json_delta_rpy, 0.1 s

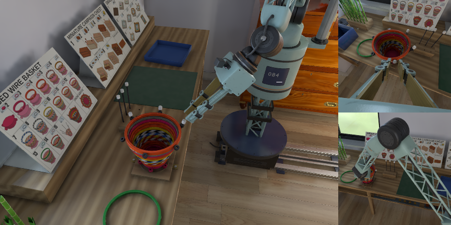R 798 -403 236, 24 -60 -76, -96 -27 -9, 26. Base. Camera 1506 -341 859, -74 -15 -66, -20 98 0

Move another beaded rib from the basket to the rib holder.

{"arm": {"position": {"x": 2.2, "y": -5.1, "z": -6.6}}}
